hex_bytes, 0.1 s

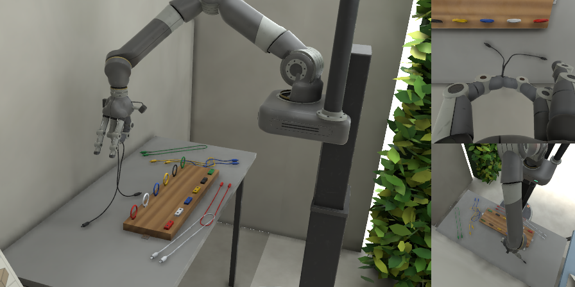R -309 605 1505, 0 100 0, -35 0 -94, 0, tips 0 -10 159, 30 100 174, 0 7 161, -30 100 174. Base. Camera 851, 2 37 93, 100 -6 0

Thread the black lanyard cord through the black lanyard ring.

7E67138ED7F17F1840FF5800800800800800800800800800800800800800800800
